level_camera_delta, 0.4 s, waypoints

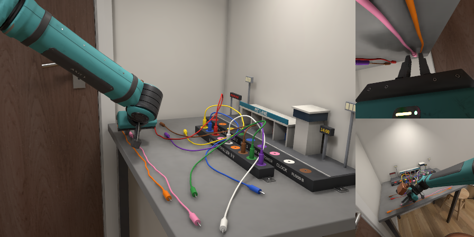R -143 322 1074, -26 58 77, -95 0 -32, 20. Camera 342, 0 25 97, 100 -1 0

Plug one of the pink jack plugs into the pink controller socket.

R510502503501500500500
